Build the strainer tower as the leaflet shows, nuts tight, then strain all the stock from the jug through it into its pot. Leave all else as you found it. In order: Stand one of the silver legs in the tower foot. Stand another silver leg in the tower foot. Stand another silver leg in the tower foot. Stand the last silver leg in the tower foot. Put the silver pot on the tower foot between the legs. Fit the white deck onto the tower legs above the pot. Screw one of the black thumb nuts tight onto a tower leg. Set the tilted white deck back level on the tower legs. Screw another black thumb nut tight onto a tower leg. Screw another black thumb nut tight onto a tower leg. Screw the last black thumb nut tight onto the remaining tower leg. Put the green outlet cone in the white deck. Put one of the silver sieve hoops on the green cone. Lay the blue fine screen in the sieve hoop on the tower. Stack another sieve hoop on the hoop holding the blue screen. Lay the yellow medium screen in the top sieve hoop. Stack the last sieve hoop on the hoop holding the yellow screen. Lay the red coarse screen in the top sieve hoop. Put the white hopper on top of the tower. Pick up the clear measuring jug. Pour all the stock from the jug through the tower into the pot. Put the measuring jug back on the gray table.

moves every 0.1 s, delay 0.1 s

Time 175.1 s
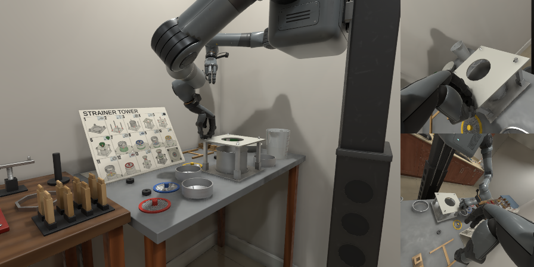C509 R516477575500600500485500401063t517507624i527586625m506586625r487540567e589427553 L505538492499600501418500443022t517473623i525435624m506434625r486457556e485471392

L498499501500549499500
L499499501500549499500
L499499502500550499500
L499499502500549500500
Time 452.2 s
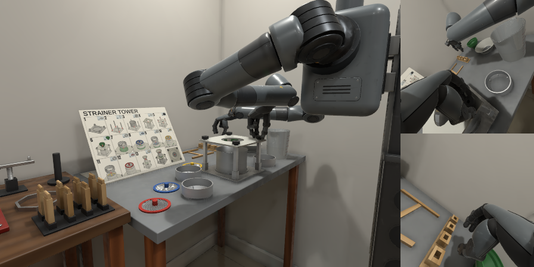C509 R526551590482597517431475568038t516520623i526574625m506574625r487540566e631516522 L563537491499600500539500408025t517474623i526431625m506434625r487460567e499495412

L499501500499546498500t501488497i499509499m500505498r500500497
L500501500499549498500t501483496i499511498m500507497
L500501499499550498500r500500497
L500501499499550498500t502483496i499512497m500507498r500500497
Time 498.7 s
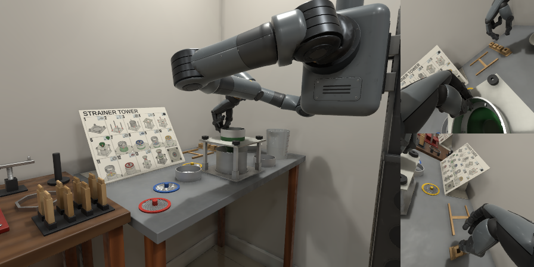C509 R530538570500600500401500489024t517527624i525567625m506566624r487540567e627510528 L526533501503600501575498434000t516461624i524447625m506447624r486457556e492483406

Lt500501500i500498500m500498500
Lt500505500i501492500m500494500r500501502
Lt501512499i501487499m500489500r500501505
Lt501514500i501485500m500486501r500503506
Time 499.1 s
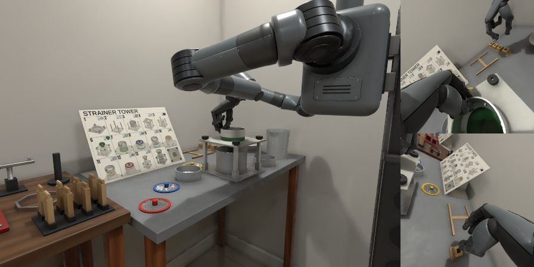C509 R530538570500600500401500489024t517527624i525567625m506566624r487540567e627510528 L526533501503600501575498434004t516464624i524444625m506444624r486457557e492483406

Li501490500r500502507
Lt500505500m500494500r500501505
Lr500500504
hold
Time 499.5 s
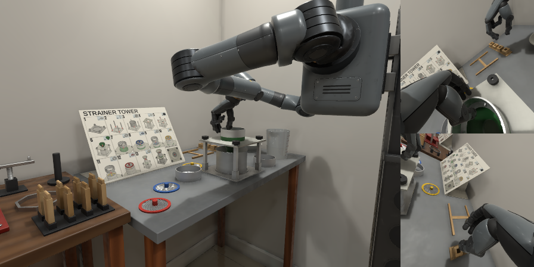C509 R530538570500600500401500489024t517527624i525567625m506566624r487540567e627510528 L526533501503600501575498434031t517477623i526430625m506430625r487460564e492483406

hold
L500498500
L501488500
L501478500
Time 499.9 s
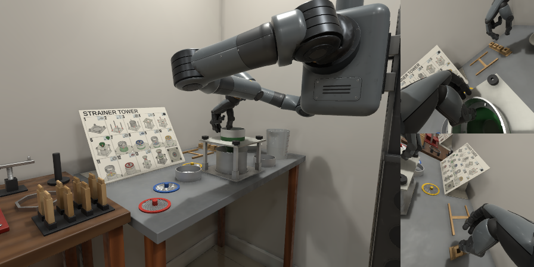C509 R530538570500600500401500489024t517527624i525567625m506566624r487540567e627510528 L526532501503600501575498434031t517477623i526429625m506429624r487460566e492483406

L500475499
L498479498500499500500e497488499
L491488492500497500500
L483498486500495500500
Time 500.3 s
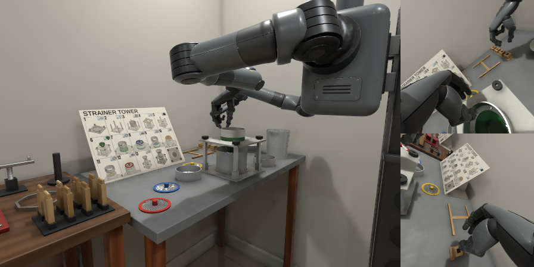C509 R530538570500600500401500489024t517527624i525567625m506566624r487540567e627510528 L525523500503600501576499435031t517477623i526429625m506429624r487460566e492479406

L475508478500490500500
L469514472500486501500
L466518468499484501500
L465520467499483501500e496505471
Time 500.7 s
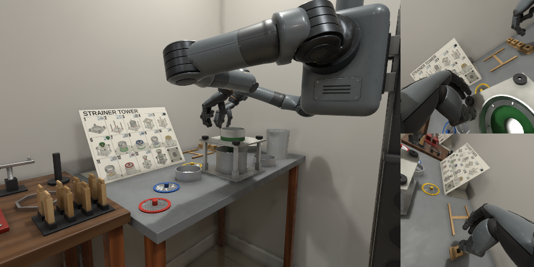C509 R530538570500600500401500489024t517527624i525567625m506566624r487540567e627510528 L513527490502600502586499448031t517477623i526429625m506429624r487460566e489480397

L466522467500482501500e497504471
L466523467500482501500e499505472
L467523468499483501500e500505474
L467523468499482501500
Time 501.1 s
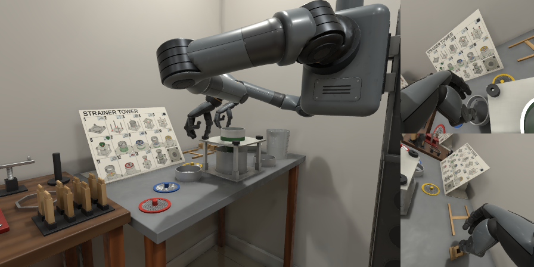C509 R530538570500600500401500489024t517527624i525567625m506566624r487540567e627510528 L498537476501600502596499473031t517477623i526429625m506429624r487460566e488483384

L468525467499482501500
L467526467499482501500
L468526468499483501500
L469526469500483501500e503503483
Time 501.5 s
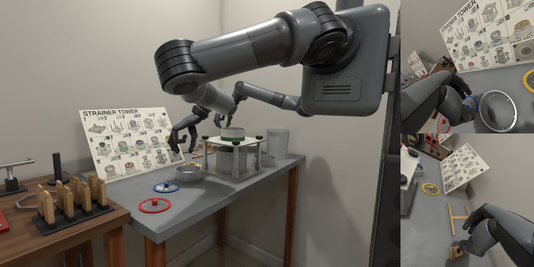C509 R530538570500600500401500489024t517527624i525567625m506566624r487540567e627510528 L481549460500600501600500503031t517477623i526429625m506429624r487460566e489487371

L472525471500484501500
L475523473499485500500
L481518479499488500500
L487513485500492501500
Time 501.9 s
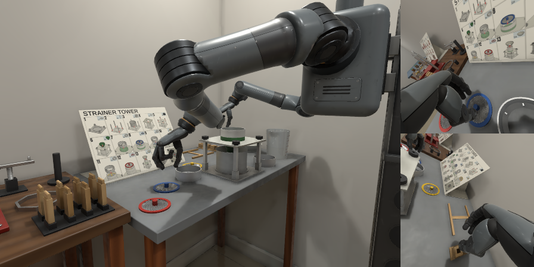C509 R530538570500600500401500489024t517527624i525567625m506566624r487540567e627510528 L471559450500600500597500523031t517477623i526429625m506429624r487460566e490488367

L493506493500496501500
hold
hold
hold
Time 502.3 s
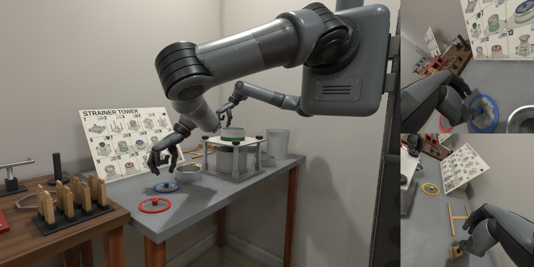C509 R530538570500600500401500489024t517527624i525567625m506566624r487540567e627510528 L468561447500600500596500529031t517477623i526429625m506429624r487460566e491489365

L500500500
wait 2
L502507501
L503513502500501499500
L502516501
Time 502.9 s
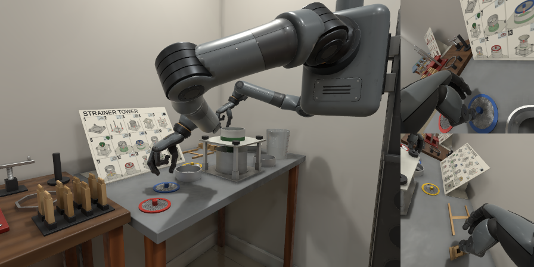C509 R530538570500600500401500489024t517527624i525567625m506566624r487540567e627510528 L469562447500600500596500528031t517477623i526429625m506429624r487460566e491490366

L500516500500500500500e501504504
L500515500
L500512500
L500508500
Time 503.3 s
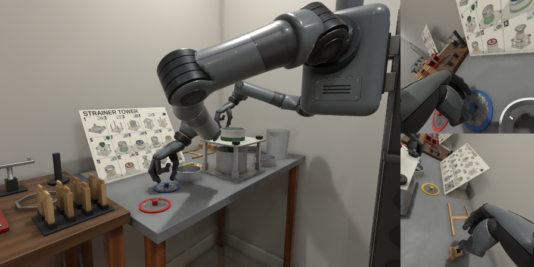C509 R530538570500600500401500489024t517527624i525567625m506566624r487540567e627509528 L469569448500600500596500528031t517477623i526429625m506429624r487460566e492492367

hold
hold
hold
L500501499
L500503499
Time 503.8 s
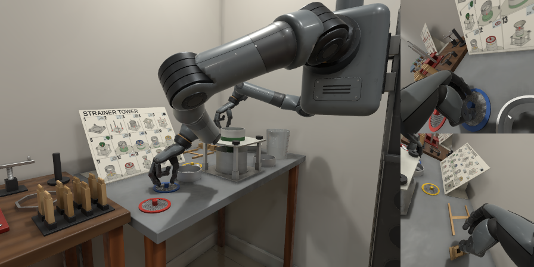C509 R530538570500600500401500489024t517527624i525567625m506566624r487540567e627510528 L469571448500600500596500528031t517477623i526429625m506429624r487460566e492493368

L500504500
L500505500
L500505500
L500505500
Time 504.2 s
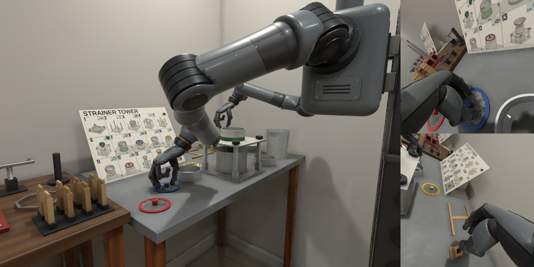C509 R530538570500600500401500489024t517527624i525567625m506566624r487540567e627510528 L469573448500600500596500528031t517477623i526430625m506429624r487460566e492494368

L501500500
Lt500500501i500499500
hold
hold
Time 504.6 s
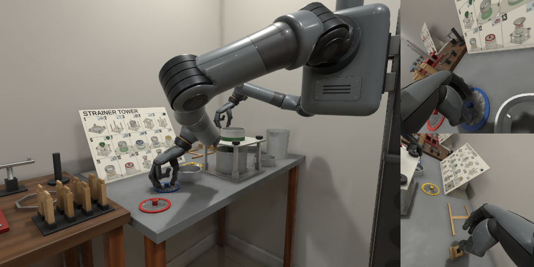C509 R530538570500600500401500489024t517527624i525567625m506566624r487540567e627510528 L469573448500600500596500528032t516477624i526429625m506429624r487460566e492494368

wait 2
L500499500
Lt501500499
hold
L500499500
hold
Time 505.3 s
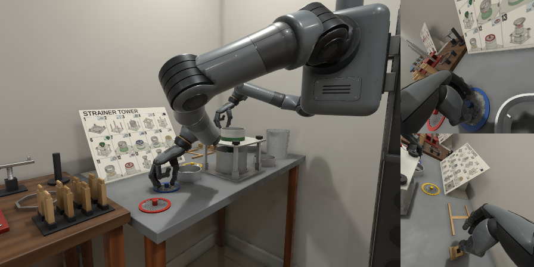C509 R530538570500600500401500489024t517527624i525567625m506566624r487540567e627510528 L469573448500600500596500528031t517477623i526429625m506429624r487460566e492494368

Lt499500500
Lt499499500i500503500m500502500
L500500499t500497500i500505500m500504500
Lm500504500
Lt500497500i500505500m500504500
Lt500497501i500505500m500504500
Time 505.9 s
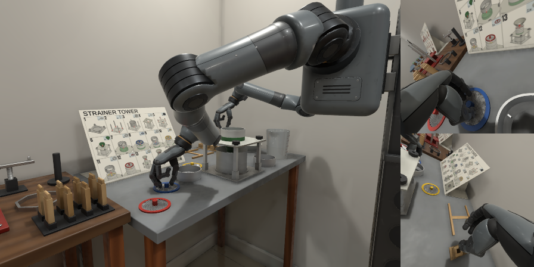C509 R530538570500600500401500489024t517527624i525567625m506566624r487540567e627510528 L469573447500600500596500528025t517474623i525434625m506433624r487460566e492494368

L500501500i500505500m500504500
Lt500497500i500505500m500504500
Lt500495500i500505500m500504500
Lt500495500i500505500m500505500
